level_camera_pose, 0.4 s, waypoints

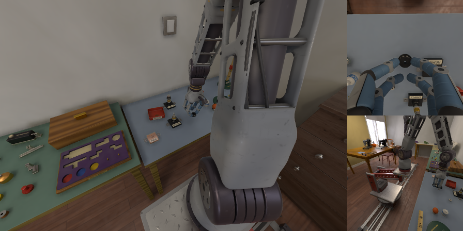R 106 463 497, 0 100 0, -86 0 -51, 21, tips 18 -18 146, 18 19 147, -18 10 144, -18 -11 144. Base. Head -31 45. Camera 549, 0 71 71, 100 0 0
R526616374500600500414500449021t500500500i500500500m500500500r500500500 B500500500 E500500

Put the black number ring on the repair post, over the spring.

R511605375500600500414500449007t500506498i500491497r500501500 E500499
